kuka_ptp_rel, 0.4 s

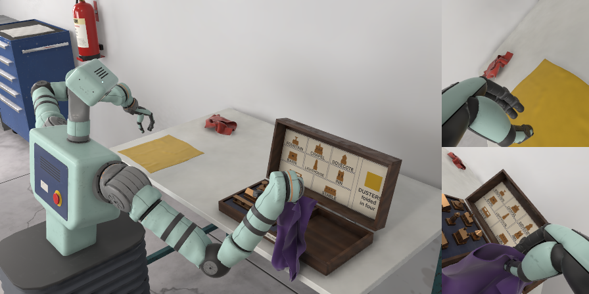R joints 29 49 54 99 121 -133 19, 439 -523 204, 32 13 -94, 86 37 35, 0, tips 14 39 103, 18 48 106, 3 43 104. L joints 66 97 -52 121 91 -69 70, 500 333 140, 0 0 -100, -100 1 0, 20, tips 13 -23 104, 18 -55 105, 3 -56 105. Torso joints 202. Base. Camera -497 -1288 953, 59 68 -43, 75 -66 -3

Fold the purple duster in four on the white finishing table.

R: PTP_REL {A1 6.64, A2 -8.90, A3 3.04, A4 0.51, A5 -12.83, A6 2.07, A7 -5.48}
L: PTP_REL {A1 0.03, A2 0.06, A3 0.03, A4 0.05, A5 0.05, A6 -0.01, A7 0.01}
L: GRIP(19.9)
